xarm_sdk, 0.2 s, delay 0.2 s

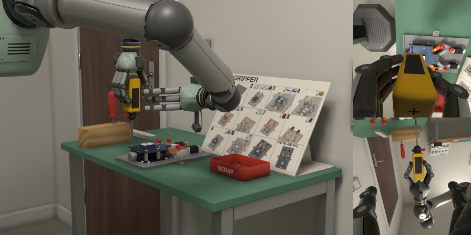R 476 -212 223, 5 99 -10, -100 5 0, 126, tips 0 -75 145, 23 102 129, 0 74 147, -23 102 129. L 459 -30 208, 0 0 -100, 100 -7 0, 36, tips 0 28 145, 23 -24 145, 0 -25 146, -23 -21 146. Base. Camera -473 -1365 414, 63 76 -17, 77 -64 0
right.set_servo_cartesian([475.6, -211.9, 222.8, 177.3, 84.2, -95.4])
right.set_gripper_position(850)
right.move_thumb(0.0, -75.4, 145.2)
right.move_index(23.0, 102.4, 128.9)
right.move_middle(0.0, 73.8, 146.8)
right.move_ring(-23.0, 102.5, 129.2)
left.set_servo_cartesian([459.5, -30.3, 207.7, -180.0, 0.0, 86.2])
left.set_gripper_position(242)
left.move_thumb(0.0, 28.2, 144.6)
left.move_index(23.0, -24.0, 145.2)
left.move_middle(0.0, -25.4, 145.9)
left.move_ring(-23.0, -21.1, 146.1)
base.move(0.0, 0.0, 0.0)

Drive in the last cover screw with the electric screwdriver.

right.set_servo_cartesian([476.0, -212.0, 222.7, 177.1, 84.2, -95.5])
right.move_thumb(0.0, -75.1, 145.4)
right.move_index(23.0, 102.2, 129.3)
right.move_middle(0.0, 72.9, 146.8)
right.move_ring(-23.0, 102.1, 129.3)
left.set_servo_cartesian([459.0, -29.2, 201.6, -179.8, -0.2, 86.1])
left.set_gripper_position(143)
left.move_thumb(0.0, 3.3, 136.1)
left.move_index(23.0, -9.2, 141.2)
left.move_middle(0.0, -10.4, 142.3)
left.move_ring(-23.0, -8.2, 141.3)
base.move(-0.1, 0.0, 0.0)
